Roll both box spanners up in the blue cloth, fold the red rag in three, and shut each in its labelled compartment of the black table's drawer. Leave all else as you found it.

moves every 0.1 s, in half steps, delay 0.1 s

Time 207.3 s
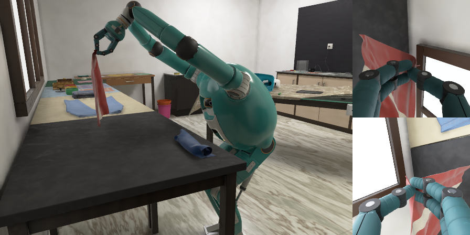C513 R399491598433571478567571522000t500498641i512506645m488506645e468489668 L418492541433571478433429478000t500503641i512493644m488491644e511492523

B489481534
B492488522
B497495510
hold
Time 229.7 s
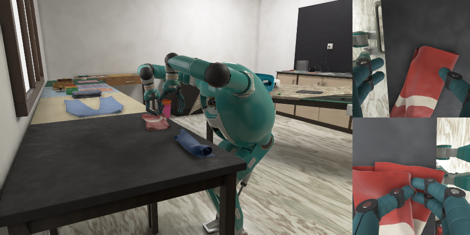C513 R471579613520598508591478536000t500493641i512509644m488508644e453523683 L492563561494600497408493461084t500552645i512451646m488450646e538517501

R494500498502500494500t500525484i500478489m500479489
R494500498502500494500t500523486m500481490
R494500498502500494500i500482491m500482491
R496502500502500496500
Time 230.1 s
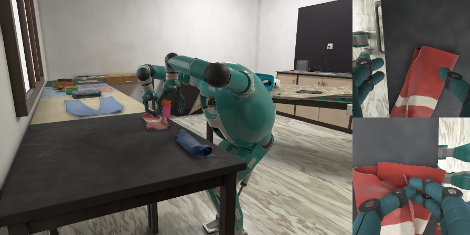C513 R469579612524597509590474536000t500498640i512504643m488504643e453524682 L492563561494600497408493461084t500552645i512451646m488450646e538517501

Rt500520487i500483491m500482491
R500500500t500521486
R500496500500500502500
R504488500496500510500m500482490e502482508
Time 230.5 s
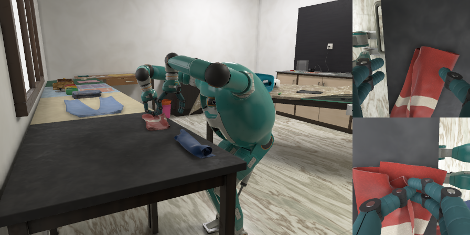C513 R469579612526596510589473536000t500498641i512503643m488503643e453524681 L492563561494600497408493461084t500552645i512451646m488450646e538517501

R508478502494500518500e506470514
R512472504491500522500i500482490
R512472506491500520500
R506484502494500512500
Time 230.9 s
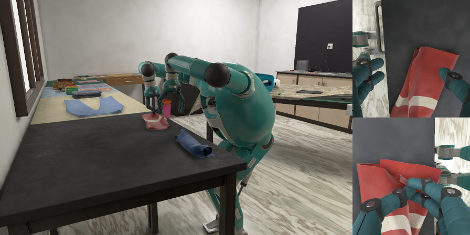C513 R471574613513599505592486537000t500498641i512503643m488503643e453519684 L492563561494600497408493461084t500552645i512451646m488450646e538518501

hold
hold
hold
hold
R506500502500502504500
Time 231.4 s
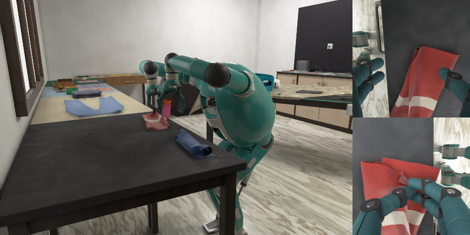C513 R471573613510599503592490537000t500498641i512503643m488503643e454518685 L492564561494600497408493461084t500552645i512451646m488450646e538518501

R512500504498504510500
R518502506496506514500
R522504507494508518500
R524504509493510520500
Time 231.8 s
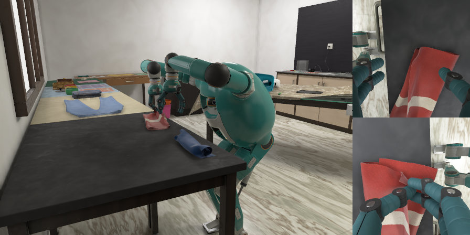C513 R473573613504600501594496534000t500498641i512503643m488503643e454517686 L492563561494600497408493461084t500552645i512451646m488450646e538518501

R524502509493510520500
R526502509493508520500
R526504507494508518500
R520504505496508514500
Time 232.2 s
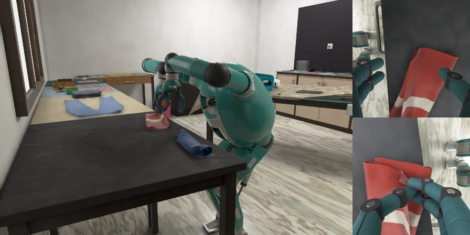C513 R478574615488599497595512528000t500499641i512503643m488503644e455514686 L492564561494600497408493461084t500552645i512451646m488450646e538518501

R514502504498506512500i500482491
R510500504t500511493i500490495m500491495
R508500504t500492502i500507501m500507501
R508500504t500479505i500518503m500519503
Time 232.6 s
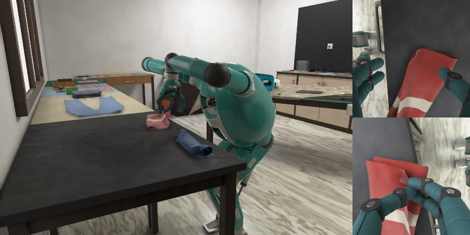C513 R481575616480598495595521523000t500499641i512503644m488503644e455513684 L492564561494600497408493461084t500552645i512451646m488450646e538518501

R510500502t500476505i500520503m500521503
R510500502t500481503i500515502m500516502
R508500504t500493501i500507501m500507501
R510496504i500502500m500501500e504488498
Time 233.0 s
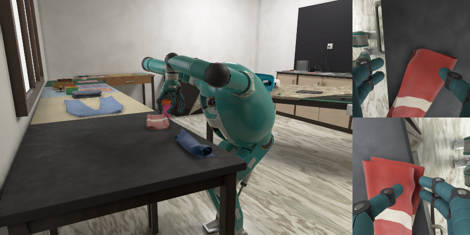C513 R483575617480598495595521523028t500477645i512522647m488522647e455512683 L492564561494600497408493461084t500552645i512451646m488450646e538518501

R514490504t500501500
R512482506500498498500
R504476504500496496500
R478466495502494490500
